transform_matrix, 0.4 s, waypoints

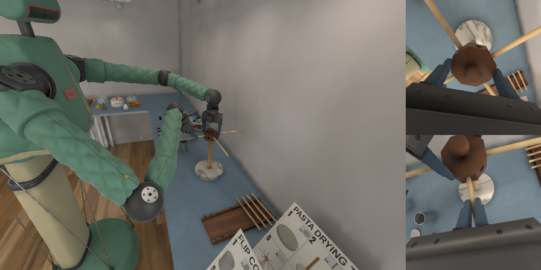R 721 -29 280, 55 7 -84, 13 -99 0, 9. L 818 -16 294, 0 0 -100, 79 -61 0, 83. Base. Camera 534 -930 789, 22 85 -48, 97 -23 3
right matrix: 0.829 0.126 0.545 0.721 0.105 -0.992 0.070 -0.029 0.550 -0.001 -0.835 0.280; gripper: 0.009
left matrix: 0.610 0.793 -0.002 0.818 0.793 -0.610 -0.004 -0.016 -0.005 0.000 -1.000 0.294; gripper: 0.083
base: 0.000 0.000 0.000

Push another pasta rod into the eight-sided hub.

right matrix: 0.820 0.126 0.558 0.728 0.105 -0.992 0.070 -0.028 0.562 0.001 -0.827 0.279; gripper: 0.000
left matrix: 0.615 0.789 -0.003 0.817 0.789 -0.615 -0.003 -0.016 -0.004 -0.001 -1.000 0.291; gripper: 0.073
base: 0.000 0.000 -0.001
